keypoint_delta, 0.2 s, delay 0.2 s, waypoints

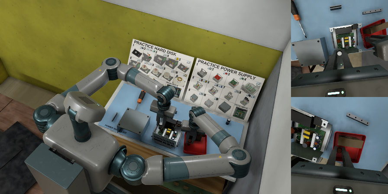R 309 1439 842, 0 100 0, 99 0 -17, 21. L 136 1344 890, 0 100 0, 92 0 -39, 21. Base. Camera 1496, 3 78 63, 100 -4 0

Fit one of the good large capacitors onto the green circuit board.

R500489499489500503511500499 L501510501494500502505500498 B500500500
